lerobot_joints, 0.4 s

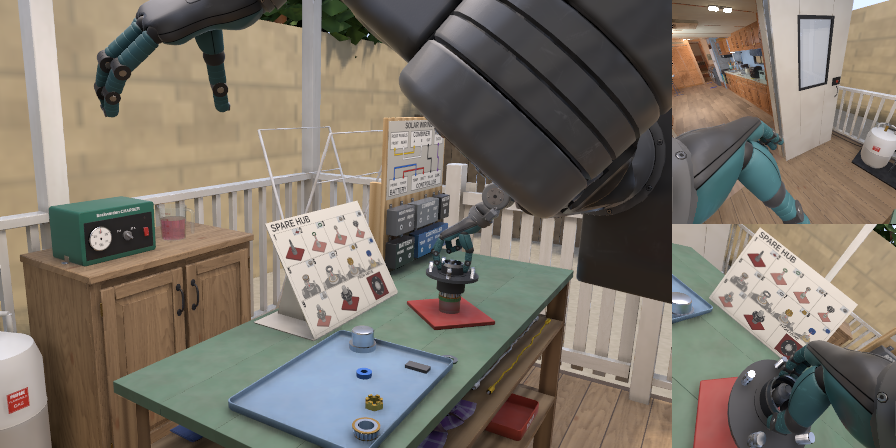R joints 62 62 -76 79 84 -40 -7, 625 -394 1005, -1 0 -100, 93 37 -1, 52, tips 15 13 125, 24 79 126, 6 80 125, -10 42 56. L joints 74 119 -35 133 80 -93 103, 335 521 1424, 48 -4 -88, -18 -98 -5, 96, tips 15 12 123, 21 -106 124, 4 -106 125, -13 -107 122. Torso joints 577. Base. Camera -222 785 1421, 73 -65 -21, -67 -75 2
{"right_j1.pos": 61.6, "right_j2.pos": 61.6, "right_j3.pos": -76.4, "right_j4.pos": 79.1, "right_j5.pos": 83.7, "right_j6.pos": -39.7, "right_j7.pos": -7.0, "right_grip.pos": 54, "right_thumb_x.pos": 14.8, "right_thumb_y.pos": 12.7, "right_thumb_z.pos": 124.7, "right_index_x.pos": 23.6, "right_index_y.pos": 78.8, "right_index_z.pos": 125.5, "right_middle_x.pos": 5.7, "right_middle_y.pos": 79.9, "right_middle_z.pos": 125.4, "right_ring_x.pos": -10.0, "right_ring_y.pos": 42.0, "right_ring_z.pos": 55.9, "left_j1.pos": 73.7, "left_j2.pos": 118.9, "left_j3.pos": -35.4, "left_j4.pos": 132.9, "left_j5.pos": 79.9, "left_j6.pos": -93.4, "left_j7.pos": 103.2, "left_grip.pos": 100, "left_thumb_x.pos": 15.0, "left_thumb_y.pos": 12.0, "left_thumb_z.pos": 123.1, "left_index_x.pos": 21.1, "left_index_y.pos": -105.6, "left_index_z.pos": 124.2, "left_middle_x.pos": 4.0, "left_middle_y.pos": -106.2, "left_middle_z.pos": 125.3, "left_ring_x.pos": -12.6, "left_ring_y.pos": -106.9, "left_ring_z.pos": 121.5, "t1.pos": 576.8, "forward.pos": 0.0, "left.pos": 0.0, "turn_left.pos": 0.0}

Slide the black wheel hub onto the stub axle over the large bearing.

{"right_j1.pos": 60.2, "right_j2.pos": 60.5, "right_j3.pos": -76.7, "right_j4.pos": 77.4, "right_j5.pos": 83.8, "right_j6.pos": -37.8, "right_j7.pos": -8.0, "right_grip.pos": 38, "right_thumb_x.pos": 17.4, "right_thumb_y.pos": 50.0, "right_thumb_z.pos": 114.6, "right_index_x.pos": 21.7, "right_index_y.pos": 58.6, "right_index_z.pos": 121.4, "right_middle_x.pos": 5.7, "right_middle_y.pos": 61.5, "right_middle_z.pos": 119.6, "right_ring_x.pos": -10.0, "right_ring_y.pos": 41.7, "right_ring_z.pos": 56.6, "left_j1.pos": 73.7, "left_j2.pos": 118.9, "left_j3.pos": -35.6, "left_j4.pos": 133.1, "left_j5.pos": 79.8, "left_j6.pos": -93.3, "left_j7.pos": 103.4, "left_grip.pos": 100, "left_thumb_x.pos": 15.0, "left_thumb_y.pos": 11.9, "left_thumb_z.pos": 123.1, "left_index_x.pos": 21.1, "left_index_y.pos": -105.6, "left_index_z.pos": 124.2, "left_middle_x.pos": 4.0, "left_middle_y.pos": -106.2, "left_middle_z.pos": 125.3, "left_ring_x.pos": -12.6, "left_ring_y.pos": -106.9, "left_ring_z.pos": 121.5, "t1.pos": 577.8, "forward.pos": 0.1, "left.pos": 0.0, "turn_left.pos": 0.0}
